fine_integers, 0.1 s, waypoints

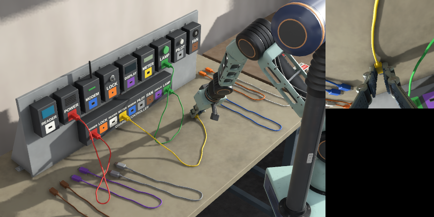R 564 296 24, 55 20 -81, -35 94 0, 15. Base. Camera -1042 616 1209, 81 -9 -58, -12 -99 0
56421,29567,2371,-4488,24864,1442,1468,0,0,0

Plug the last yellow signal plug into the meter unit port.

55068,29081,5045,-4505,24921,1446,83,-2,0,0
